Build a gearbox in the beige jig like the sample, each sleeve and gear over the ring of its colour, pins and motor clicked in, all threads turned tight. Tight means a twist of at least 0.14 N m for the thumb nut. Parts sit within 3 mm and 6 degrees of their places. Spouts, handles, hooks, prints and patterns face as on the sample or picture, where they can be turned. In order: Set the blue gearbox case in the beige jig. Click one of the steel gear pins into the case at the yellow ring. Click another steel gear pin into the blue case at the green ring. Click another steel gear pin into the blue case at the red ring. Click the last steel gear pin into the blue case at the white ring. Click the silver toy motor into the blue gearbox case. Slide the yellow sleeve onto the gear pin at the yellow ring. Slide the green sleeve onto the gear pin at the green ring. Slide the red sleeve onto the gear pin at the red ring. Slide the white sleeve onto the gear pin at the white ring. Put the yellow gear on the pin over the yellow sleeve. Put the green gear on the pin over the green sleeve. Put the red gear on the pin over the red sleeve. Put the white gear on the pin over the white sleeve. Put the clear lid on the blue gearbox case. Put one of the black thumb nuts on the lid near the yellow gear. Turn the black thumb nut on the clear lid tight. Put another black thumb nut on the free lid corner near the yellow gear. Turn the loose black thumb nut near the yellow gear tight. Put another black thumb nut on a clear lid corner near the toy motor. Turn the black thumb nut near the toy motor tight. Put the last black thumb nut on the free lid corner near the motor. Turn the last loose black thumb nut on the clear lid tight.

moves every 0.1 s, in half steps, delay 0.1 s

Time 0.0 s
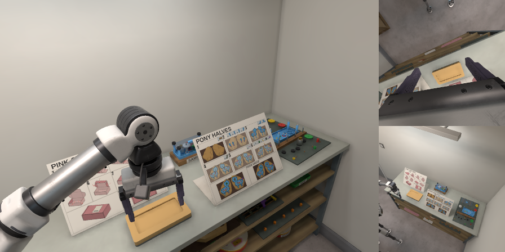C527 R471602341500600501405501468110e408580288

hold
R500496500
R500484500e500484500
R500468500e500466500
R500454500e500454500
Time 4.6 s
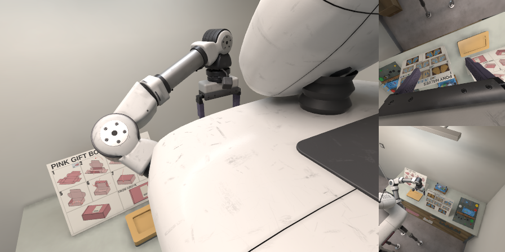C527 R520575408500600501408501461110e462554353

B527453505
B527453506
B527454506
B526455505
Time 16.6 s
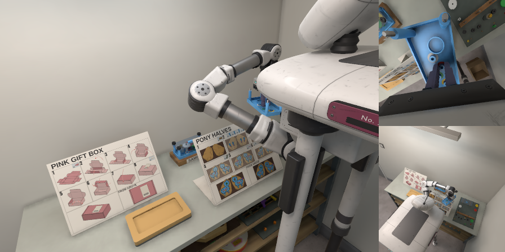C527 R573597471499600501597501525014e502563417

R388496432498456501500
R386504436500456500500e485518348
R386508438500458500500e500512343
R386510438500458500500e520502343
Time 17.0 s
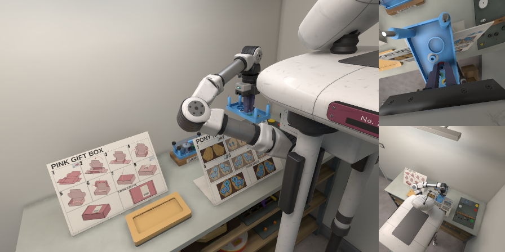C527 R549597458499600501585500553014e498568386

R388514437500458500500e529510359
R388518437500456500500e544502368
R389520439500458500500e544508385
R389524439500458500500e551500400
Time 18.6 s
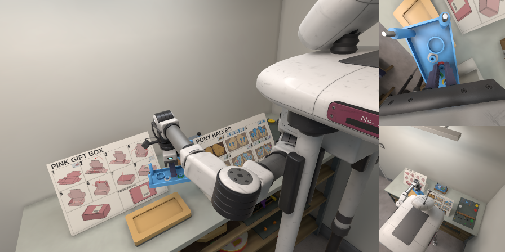C527 R468641408500600500478500598014e518588333

R445598469500462500500e490554502
R458586479500468500500
R476566489501478502500
R488546497501488502500
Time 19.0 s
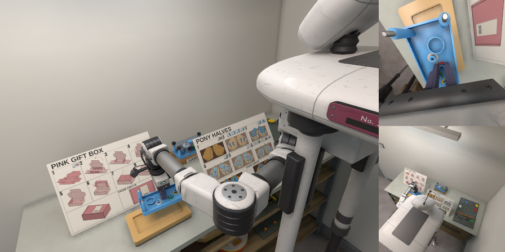C527 R458660402500600500454500589014e517598333

R496524500500494500500
hold
hold
R501500502
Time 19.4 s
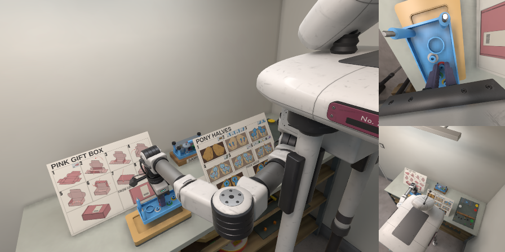C527 R457665402500600500450500587014e516599333

hold
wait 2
R486508493
R473518488
R471522488
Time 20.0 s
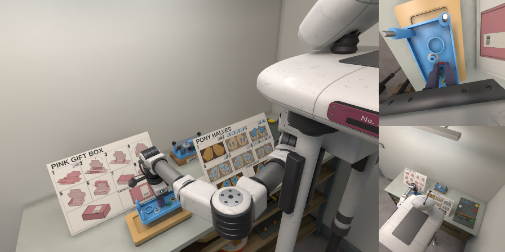C527 R455667400500600500450500587014e515600334

R480520493
R488516497499500503500
R495512498
R499508498
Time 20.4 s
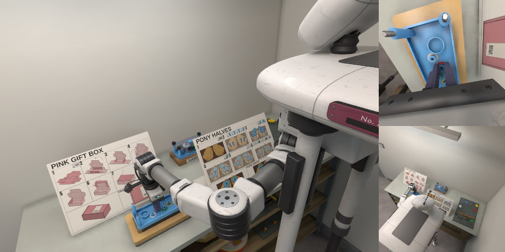C527 R452670399499600500450500587014e515602335

R500504500
R500502500
hold
hold
hold
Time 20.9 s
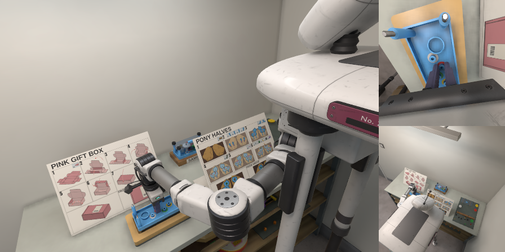C527 R452671399499600500450500587014e515602335

hold
R500500500
R499502498
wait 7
R500504500
R502506499
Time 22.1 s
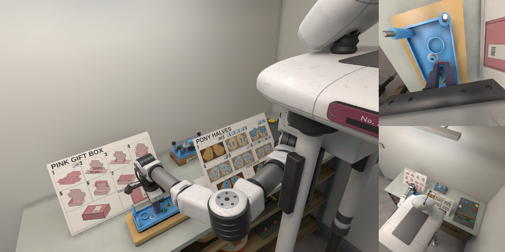C527 R452671399499600500450500587014e515603335

R500508500
R500508500
R500508500
R500508500
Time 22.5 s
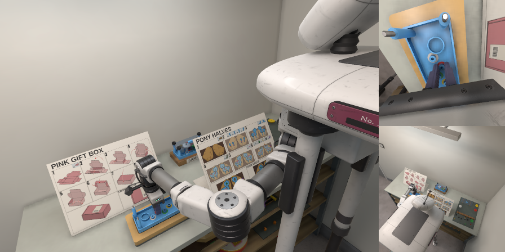C527 R452673399500600500450500587014e515604335

hold
hold
R498500501
R496500502
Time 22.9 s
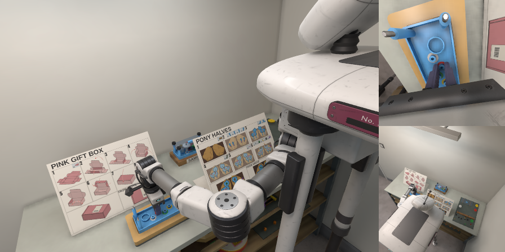C527 R452674399499600499450500587014e514604335

hold
R498502501
R497506499
R497508499
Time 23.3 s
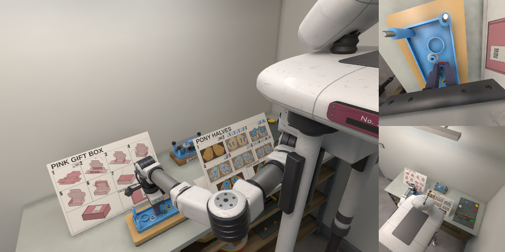C527 R451675399499600500450500587014e514604335

R500508500
R502506499
hold
hold
R500504500500500500510
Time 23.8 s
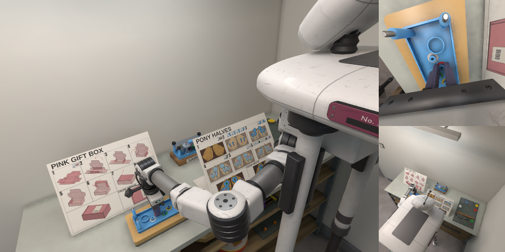C527 R451676399499600499450500587014e514605335

hold
hold
hold
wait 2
R500486500
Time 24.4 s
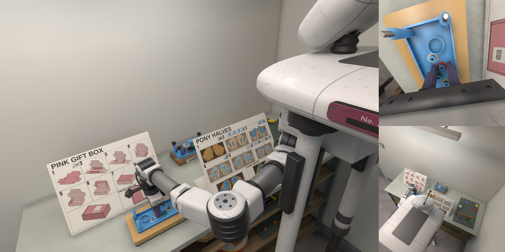C527 R451676399499600499450500587024e514605335

R500464500
R500432500
R500406500
R495390498497502503500e504450498
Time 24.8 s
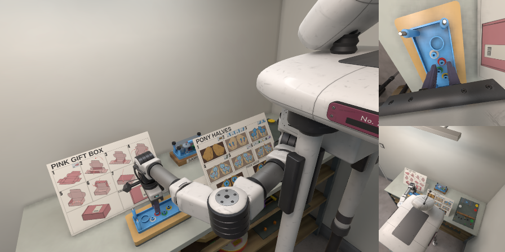C527 R451663399499600500450500587024e515598335

R484386494495506509500e503442503
R466394493493508514500e501440508
R447406492494508516500e493450518
R437426494493508520500
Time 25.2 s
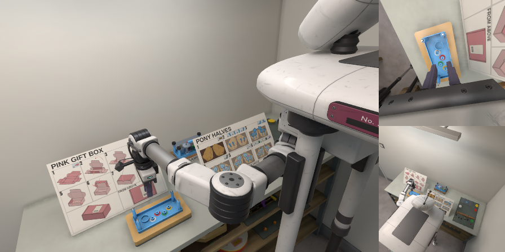C527 R445641398490599496455499589024e514587337

R439452494493512529500
R433466496493514535500
R419468498494514537500
R402466499494514537500
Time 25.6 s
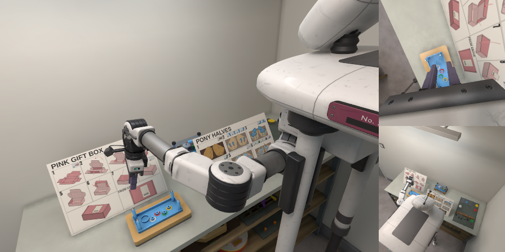C527 R430632397468594493463494593024e514583338

R397464498494516537500
R394462495494516537500
R394460497495514539500
R394462497495514539500
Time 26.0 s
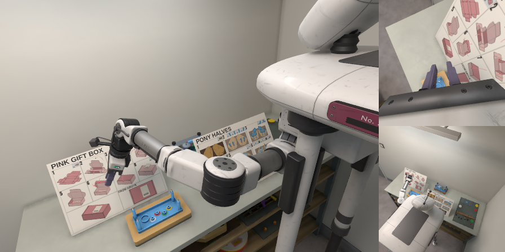C527 R408624396444582494476491597024e511583342

R394462497495514539500
R394460497494514537500
R395460499494516537500
R395460499495516539500
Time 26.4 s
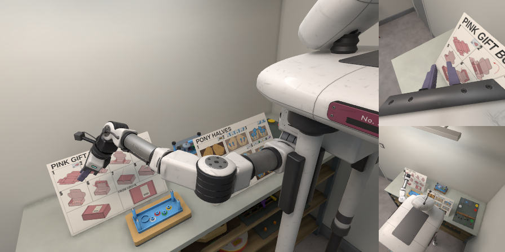C527 R387616395424565498489490599024e507586347

R397458498495514539500
R397458498495514539500
R397456498495514539500
R397458498495514539500
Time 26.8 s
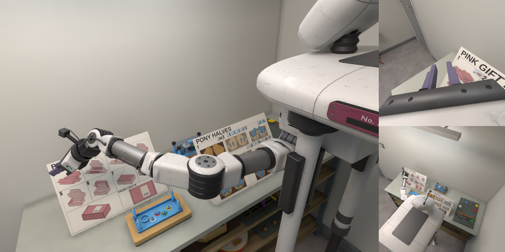C527 R365607395410543504501493600024e501590356

R400458499495514539500
R413462500495514535500
R433470500497510528500
R455478497497506519500
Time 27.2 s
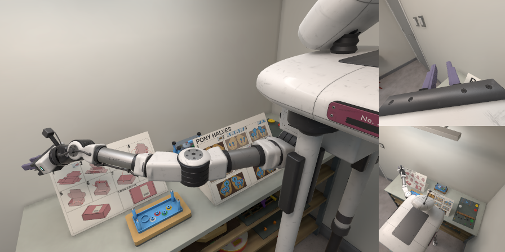C527 R348600395403521512512499599024e494594374

R479492496500502511500
R492500497
hold
R499498503500500500500
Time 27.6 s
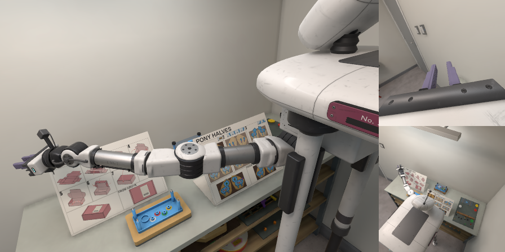C527 R345599395402517513513499599024e492596380

R500500500
hold
hold
R501496502503500501500
R500488511507500501500
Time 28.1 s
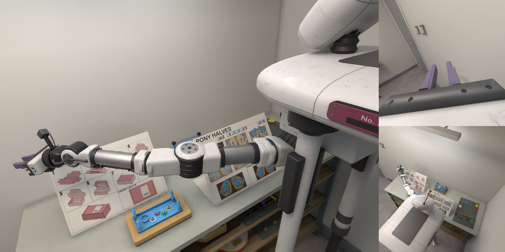C527 R345599395402517513513500599024e493595380

R501478517513502501500
R503466527520504502500
R504456531527506502500
R506444539532506504500
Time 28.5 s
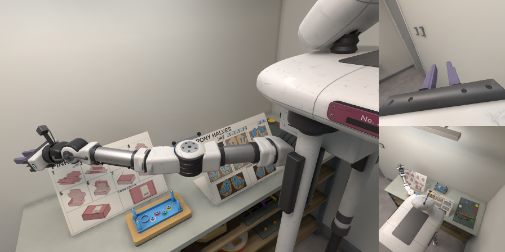C527 R346593399402514517515489598024e492594381

R506432545538508503500
R510420550545510503500
R515408555552514504500
R519396555556516504500
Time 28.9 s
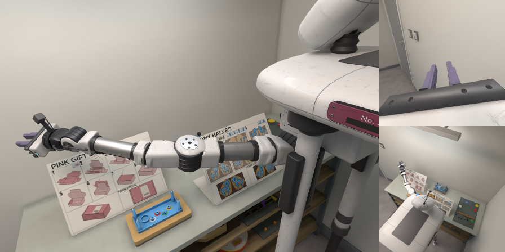C527 R347579409404506526521461590024e492590384

R524386555561518504500
R530374555565520505500
R536366550571524504500
R542356543575526503500
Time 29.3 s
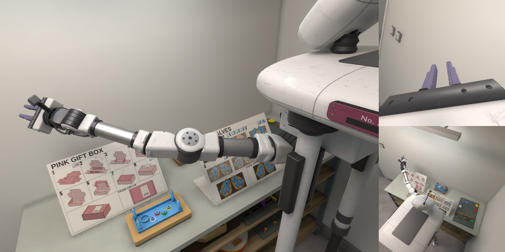C527 R352554420408488537533427560024e493585388

R549350533580530503500
R556346524582534504500
R560344509584536503500
R565346494588540502500e507472510
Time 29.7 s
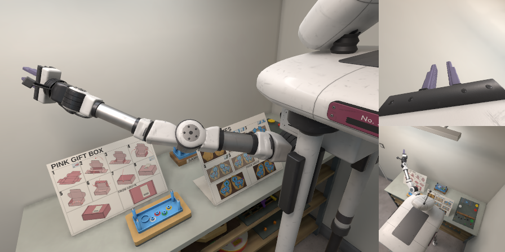C527 R362523427418463543542409502024e494579392

R567350478590544503500e507470512
R567356463593546504500e507472517
R565368448593550504500
R563382434593552504500
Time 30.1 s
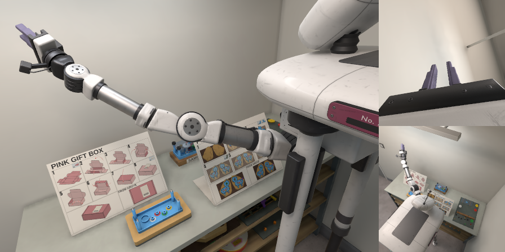C527 R376492422431436533533432435024e495573395

R556400422595556503500
R547418412595558503500
R536438406595558503500
R525458407593560504500e510480513
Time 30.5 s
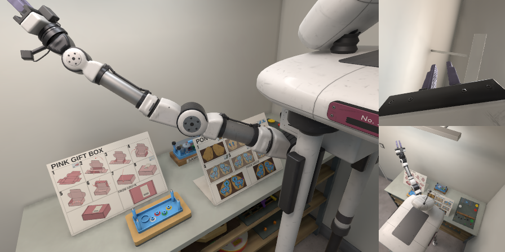C527 R387472406441420508498491400024e497568399

R513476409593560504500e511478511
R502496414590560503500e507484512
R492512425590562503500
R482528438588560503500
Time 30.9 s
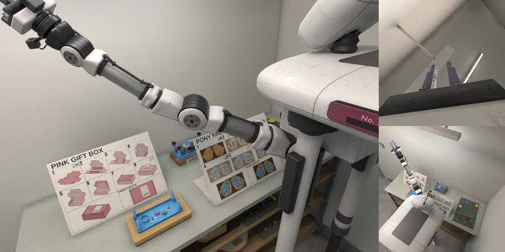C527 R389468388440423481458552426024e499565402

R473540453587560504500
R467548468584558503500
R462554482581556502500
R461556499577554502500e506492513
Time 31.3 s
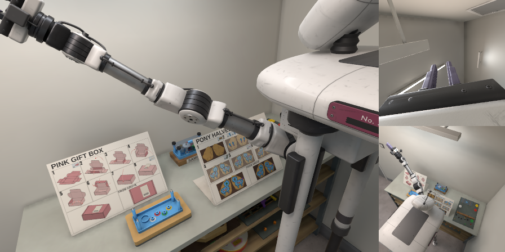C527 R383476379429439465437577492024e501562405

R461558510575552503500e503496512
R462558523571548502500e506494513
R464554533568546501500e506492513
R466550543564544501500
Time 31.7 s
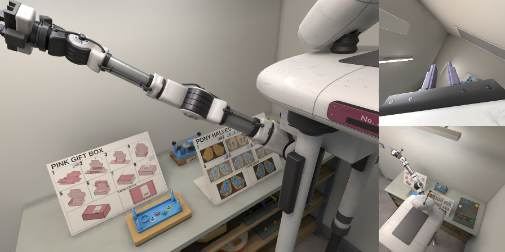C527 R375488382417457465444564553024e501561408

R470544546559540501500
R476540550553536501500
R480534550548532501500
R482530549543530499500
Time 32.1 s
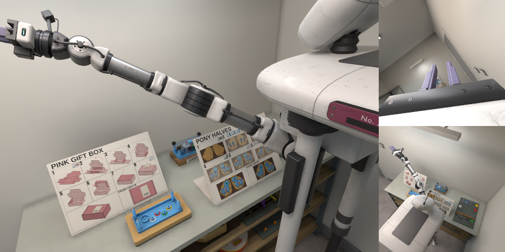C527 R370497392409469474464534587024e502560411

R485524546537526499500
R491518539532522499500
R493514534526518500500
R495510528522514499500
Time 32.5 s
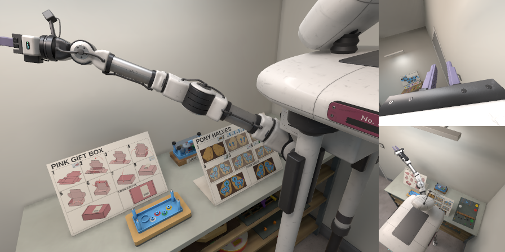C527 R367502401405475484481509598024e503559413

R495508519515510500500
R497506512508506499500
hold
hold
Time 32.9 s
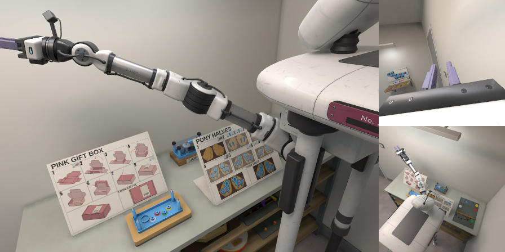C527 R366503405404476487487500599024e503559413

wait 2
B499500498
B496501488
B491502474
B486504458
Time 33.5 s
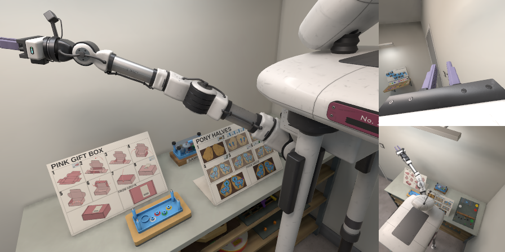C527 R368503409403477490489501599024e506559415

B482505445
R502498499 B479506435
B477507430
B477507429
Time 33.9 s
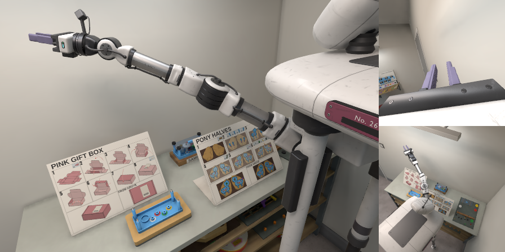C527 R384503440403476505505501600024e522559423

B478507432
B480506439
B483505450
B488503464
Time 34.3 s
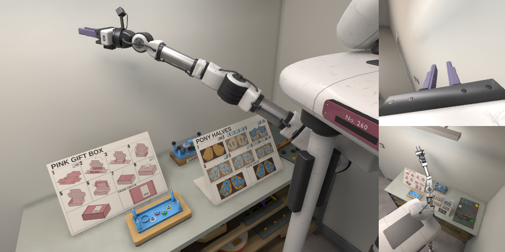C527 R407503471406476524524500597024e539559428

B493501479
hold
hold
hold
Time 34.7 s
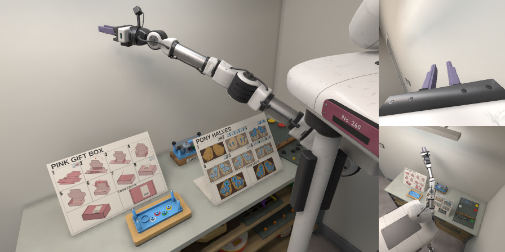C527 R415503479407476528529501596024e543559429

hold
hold
R516508502498500496497
R529522507497500493500
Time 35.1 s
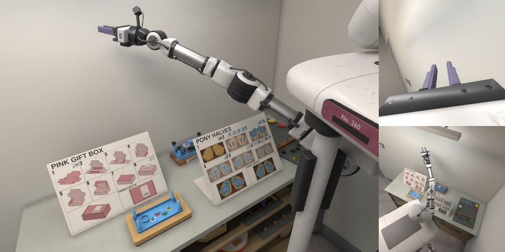C527 R415503478407477528529501596024e545558431

R551542517497498488500e595478579
R574560521496498485500e612498594
R597568524494498481500e624522601
R611570524494498476500e619546595
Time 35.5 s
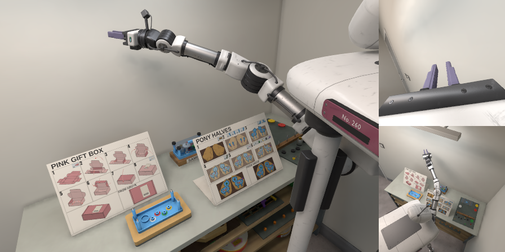C527 R427512482405486529529501596021e567556449

R615570525494498476500e606566585
R616572527494498476500e602566570
R617574528494498476500e606548550
R617574528493498475500e610530533
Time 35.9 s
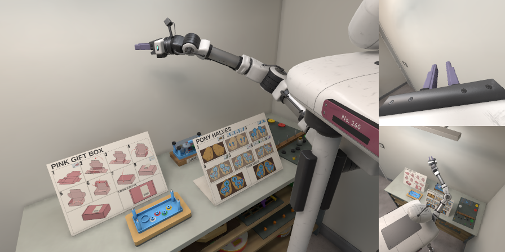C527 R450527487404503528528501596021e589568463

R617576528493498475500
R615576529493498475500
R615578529493498475500
R614578527493498475500
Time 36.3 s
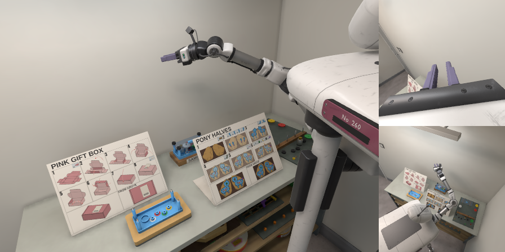C527 R474543493406520527528500596021e611573467

R617576528493498475500
R617576528493498475500
R617576528493498475500e591526485
R617576528493498475500
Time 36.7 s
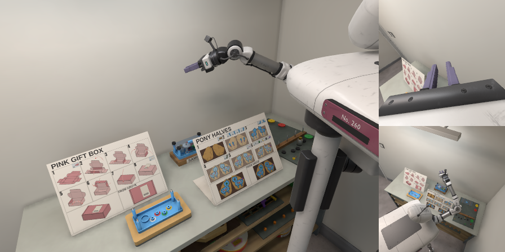C527 R498559498411537525527500596021e631580466

R617576528493498475500
R616578527493498475500
R616576527493498475500
R617576528493500475500
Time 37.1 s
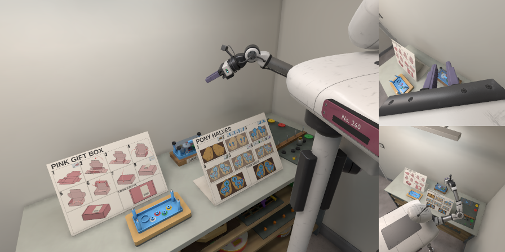C527 R522574504418553522526500597021e646586461

R617574528493500475500
R617574528493498475500
R618572528493498475500
R618570528493500475500
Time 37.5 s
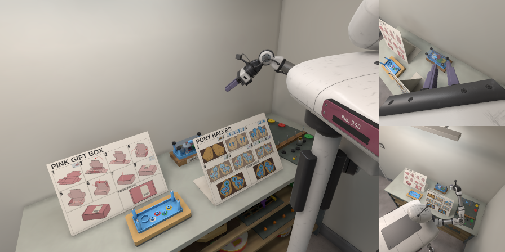C527 R547590510428567518524499597021e658591455

R620570527493500475500
R621570529494500476500
R621568529494500476500
R621568529493498475500
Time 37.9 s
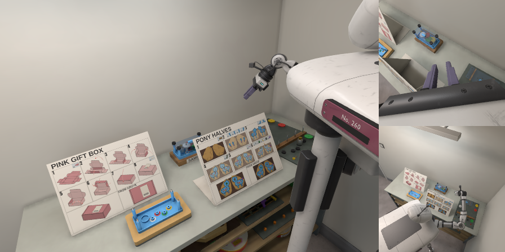C527 R572604515441579515524499597021e667594448

R621566529493498475500
R621566529493500475500e519510483
R621566529493500475500
R621566529495500474500
